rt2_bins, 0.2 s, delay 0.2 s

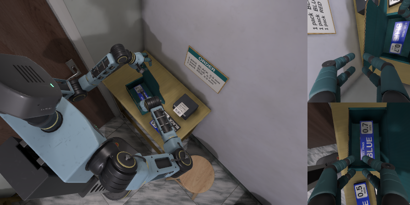R 417 -20 117, 15 41 -90, 94 -34 0, 14, tips 19 -15 131, 19 15 131, -19 15 131, -19 -15 131. L 552 72 294, 55 -20 -81, -76 28 -59, 16, tips 19 16 131, 19 -16 131, -19 -16 131, -19 16 131. Base. Camera 116 -340 1161, 30 25 -92, 63 -78 0

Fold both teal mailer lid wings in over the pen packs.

0 128 128 121 128 128 126 224 128 128 128 128 128 128 128 128 128 128 128 128 128 129 117 127 129 128 217 128 128 128 128 128 128 128 128 128 128 128 128 128 128 128
